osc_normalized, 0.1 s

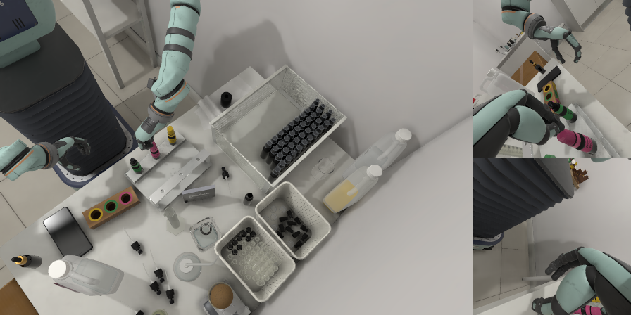R 432 -43 92, 29 14 -95, -60 80 -6, 38, tips 13 14 105, 20 64 106, 5 65 105. L 525 129 123, 1 -1 -100, -14 99 -1, 0, tips 12 -41 102, 18 -38 103, 5 -40 104. Base. Camera 917 9 928, -23 32 -92, 66 74 9

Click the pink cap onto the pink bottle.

[0.000, 0.000, 0.000, 0.000, 0.000, 0.000, 0.06, 0.000, 0.000, 0.000, 0.000, 0.000, 0.000, 0.000, 0.000, 0.000, 0.001, -0.001, 0.007, 0.000, 0.000, 0.000, 1.00, 0.000, 0.000, 0.000, -0.004, 0.008, -0.004, 0.000, 0.000, 0.000, 0.000, 0.000, 0.000]
